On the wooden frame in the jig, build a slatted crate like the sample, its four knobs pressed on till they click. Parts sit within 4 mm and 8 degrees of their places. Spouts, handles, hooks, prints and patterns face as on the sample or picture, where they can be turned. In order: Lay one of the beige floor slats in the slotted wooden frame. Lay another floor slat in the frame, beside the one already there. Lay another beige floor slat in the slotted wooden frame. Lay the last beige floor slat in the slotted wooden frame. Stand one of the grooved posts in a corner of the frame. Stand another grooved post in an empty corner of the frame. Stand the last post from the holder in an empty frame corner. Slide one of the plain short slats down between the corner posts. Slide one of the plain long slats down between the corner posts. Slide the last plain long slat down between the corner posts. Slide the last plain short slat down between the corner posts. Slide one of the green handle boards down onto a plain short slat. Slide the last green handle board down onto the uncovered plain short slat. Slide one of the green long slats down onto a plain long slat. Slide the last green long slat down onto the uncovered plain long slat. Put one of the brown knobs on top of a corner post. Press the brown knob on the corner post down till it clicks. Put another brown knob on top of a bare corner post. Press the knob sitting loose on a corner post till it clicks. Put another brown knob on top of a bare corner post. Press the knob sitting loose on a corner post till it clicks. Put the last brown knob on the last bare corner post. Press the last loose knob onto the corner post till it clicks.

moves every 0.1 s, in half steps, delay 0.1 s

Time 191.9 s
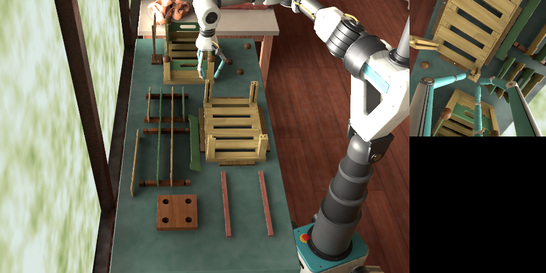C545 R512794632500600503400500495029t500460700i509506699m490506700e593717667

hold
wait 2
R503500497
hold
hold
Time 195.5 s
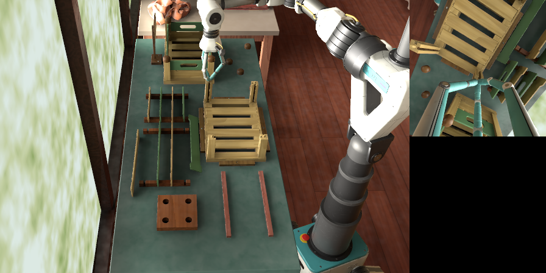C545 R515795631500600499400500496000t500494700i505502700m496502700e597719668

R503522503t500509497i487493495m513493495
R505526506t500511496i485493494m515492494
R504530507t500512495i484492493m516492493
R504534507t500513495i482492493m517491493
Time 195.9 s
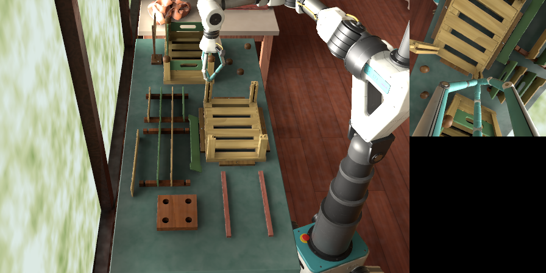C545 R515796631499600499400499496000t500493700i505501700m496501699e597719668

R502536509t500514494i481491492m519491492
R502536507t500515494i480491491m520490491
R502536507t500516494i478490491m521489491
R503536505t500517494i477489490m523488490
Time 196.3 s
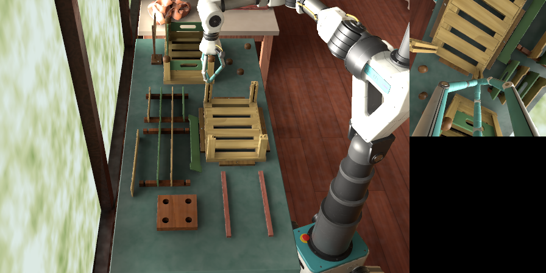C545 R515799632499600499400499496000t500494699i505501699m496501699e597719668

R505538506t500518493i476488489m524488489
Rt500519492i475487488m525487488
R507538506i473487487m527486487
Rt500520492i472486487m528485487
Rt500521491i471485486m529484486
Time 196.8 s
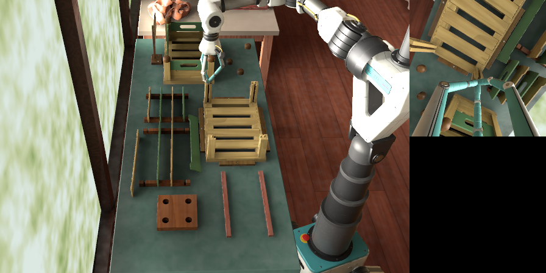C545 R514799632498600499400498496000t500495698i505501699m496501698e597719668

Rt500522491i470484485m530483485
Rt500523490i468483484m532483484
R507526504t500520492i472485487m528485487
R506508500501500498500t500506496i487494494m512494494e508508502
R505494497500500500500t500491501i505505500m494504500e511508503
R505482497t500486501i512508501m487508501e510508503
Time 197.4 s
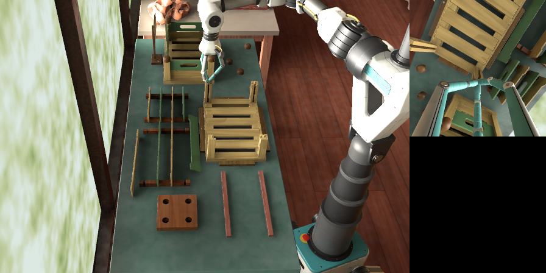C545 R515799632499600499400499495000t500493698i505502698m496502698e597719668

R501468496500504500500i514509502m486509502e504500501
R493452494500508500500i510506501m491505501e492496498
R474454488500522500500i503502500m498502500
R449470483499544502500i499500500
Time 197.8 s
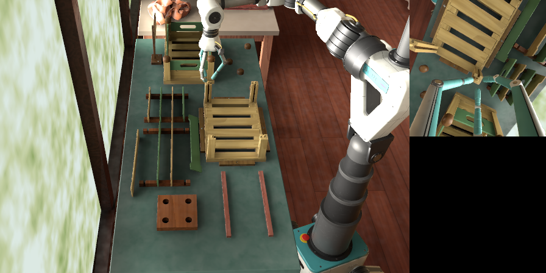C545 R513793632498600499400498500027t500481699i518510699m483510699e596719668

R425494478498562501500
R409516475497576503500
R406534474497580503500
R405544476497582503500
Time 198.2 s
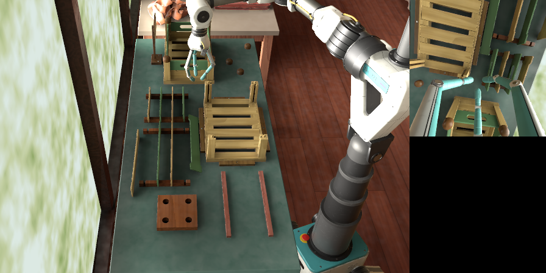C545 R501794629497600498406498533026t500481699i517510700m483510699e587714664

R409552475496578505500
R413560476498574506500
R425562478498564506500
R443564483498550506500
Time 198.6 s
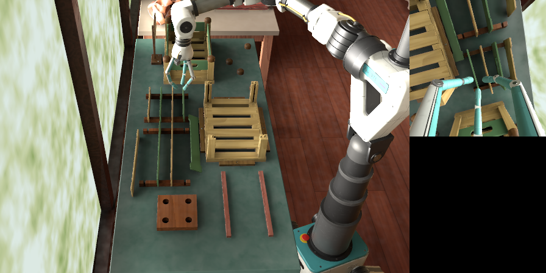C545 R483805624495600499433498574026t500481699i517510700m483510699e569709654

R462558489499534504500
R479548494499520504500
R493530496501510502500
R499516498
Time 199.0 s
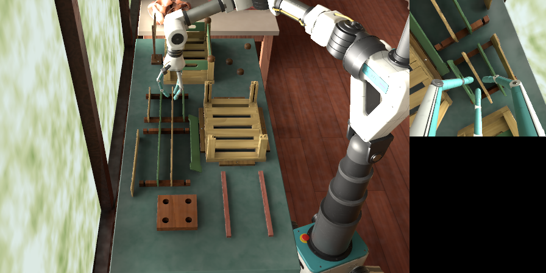C545 R478814623493600499445497584026t500481699i517510700m483510699e564711649

hold
hold
hold
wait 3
R502494499
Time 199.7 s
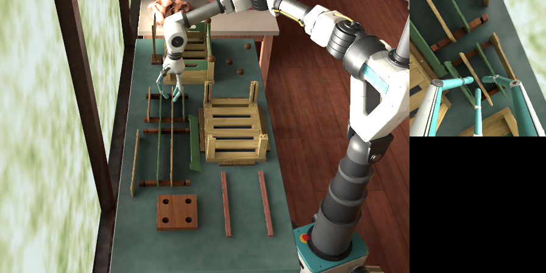C545 R478815623493600500446496584026t500481699i517510700m483510699e563711649

hold
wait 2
R504506499
R506516500
R506528500
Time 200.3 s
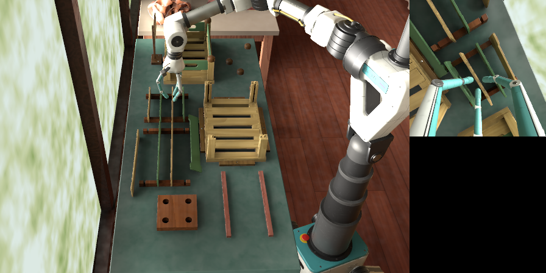C545 R478815623493600500446496584026t500481699i517510700m483510699e563711649

R504534499
R505530497
R503522497
hold
